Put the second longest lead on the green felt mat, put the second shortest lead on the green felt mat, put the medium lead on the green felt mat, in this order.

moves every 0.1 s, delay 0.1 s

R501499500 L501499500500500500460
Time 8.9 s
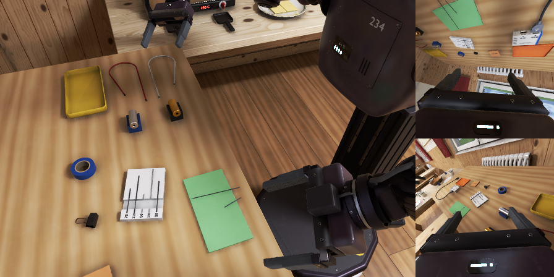C548 R468623444470543415415527544110e554621526 L522615307425564515491513401110e649581290

L496500504498502500460
L489500509496506499460
L481502514493509497500
L474504518491511497460
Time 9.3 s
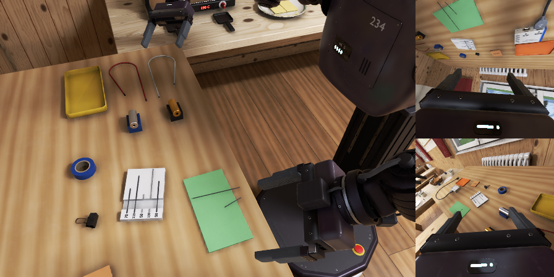C548 R468622444470544415415527544110e553620526 L517616311428567517483507402091e639586286

L471506521490513496460
L471508522489514496460
L472510523489514497460
L473511524489513497460e448502504
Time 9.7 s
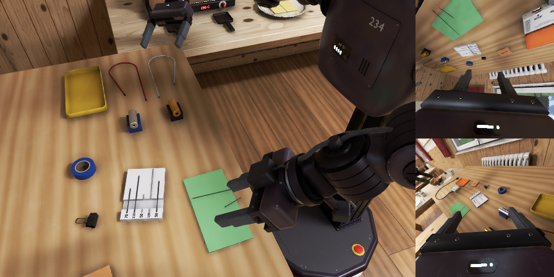C548 R467623444470544415415528544110e554621526 L504620320435574521463493407046e613596284

L473513523489513496463e452493506
L472515522489513496500e456488508
L472518521490513497500e460487510
L473519520490513497500e461491513
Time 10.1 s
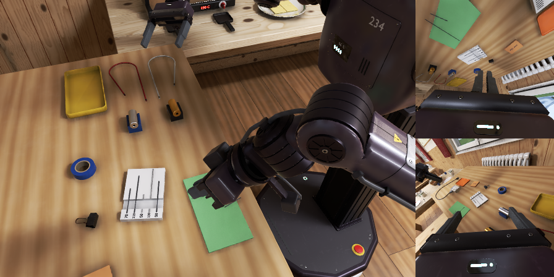C548 R467623444470544415415528544110e554620526 L491627331444581520444481419007e593592287

L474520520489513497500e459495517
R502499500 L474520520489514497500
L475522519490514497500
L476523518490513497500
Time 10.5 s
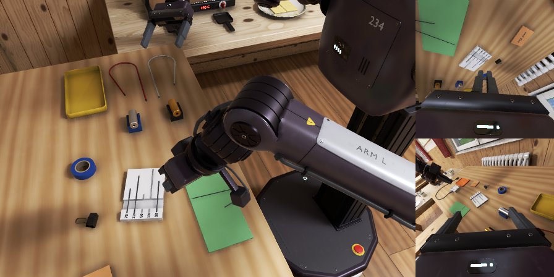C548 R467623444470543415415528544110e554620526 L478637340453587518427473438007e576590296

L478524516489513497500
L479524515489513497500
L480525514490513497500
L481525513490513497500
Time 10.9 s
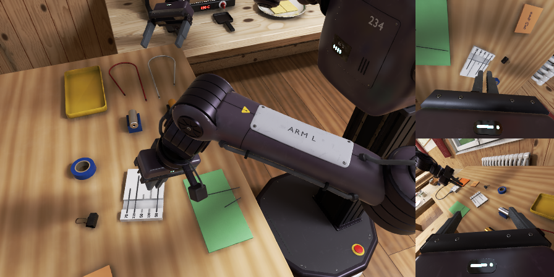C548 R467623444470543415415528544110e554621526 L468648347461591512414469459007e562589308

L483525511490513497500
L485525509490513497500
L486525507489513497500
L488525506490513497500
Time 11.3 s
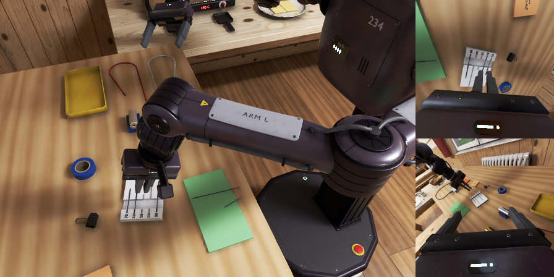C548 R467623444470544415415528544110e554621526 L460660351468595504406469483007e551589323

L491522504492510498500
L494519501494507499500
L497512500
L501504499499501500500
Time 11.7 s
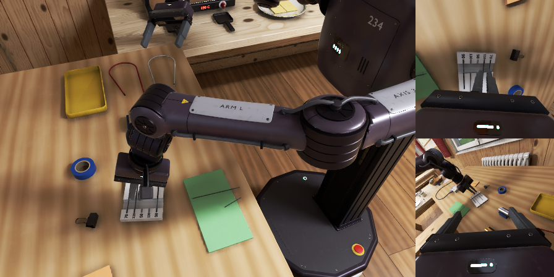C548 R467623445470543415415528544110e554621526 L456669353471596499404471497007e547591333

hold
L502499500
hold
hold
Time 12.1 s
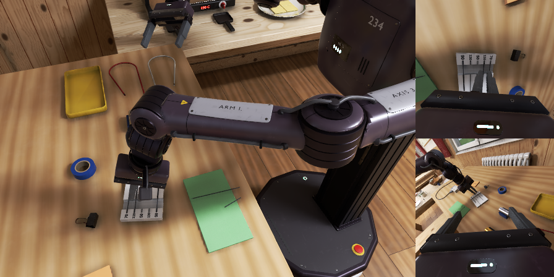C548 R468623444470543415415528544110e554621526 L456669353471596499404471497007e547591333

hold
hold
L504499499
hold
hold
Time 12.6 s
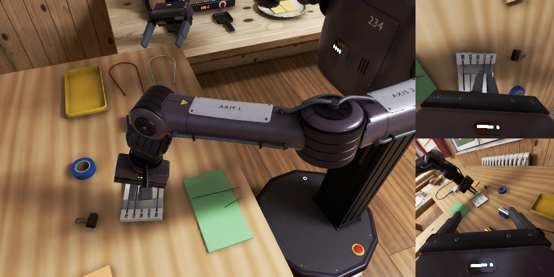C548 R467623444470543415415528544110e554621526 L457669353471596499404471497007e547591332

hold
L501505500501500500500
L500511499
L499513499
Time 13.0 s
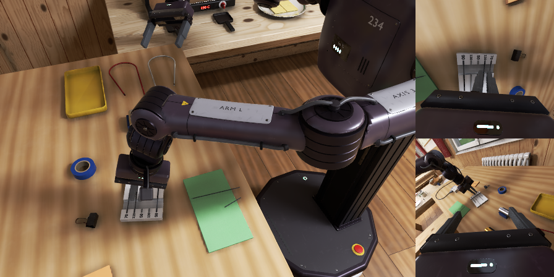C548 R468623444470543415415528544110e554621526 L456671353471596499404471497007e547592333

L499511499
L499509499500500500500
L500507500
L500504500
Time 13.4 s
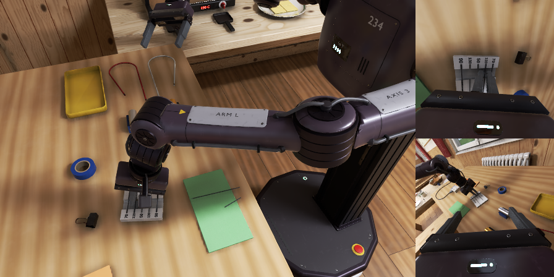C548 R467623444470543415415528544110e554621526 L455676352471596500404471497007e546594337

L501502499
L502501499
L502500499
hold
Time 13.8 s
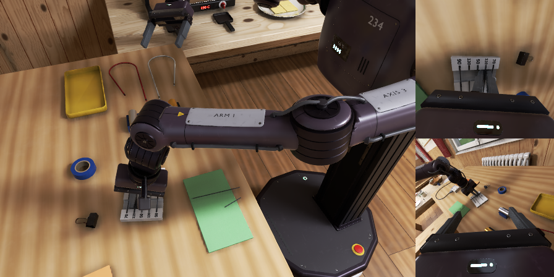C548 R467623444470543415415528544110e554621526 L455677352471596500404471497007e546595337

hold
L502499500500500500492
hold
hold
